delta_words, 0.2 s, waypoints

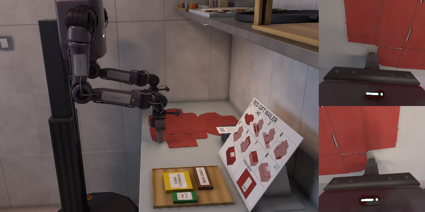R -14 667 1406, -1 100 0, 9 0 -100, 0. L -50 668 1813, 1 100 0, 9 0 -100, 0. Base. Camera 680, -1 33 95, 100 3 0

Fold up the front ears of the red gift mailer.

R left 1 down 1 away 6 tipaway 0 L right 1 down 1 near 6 tipaway 0 B500500500
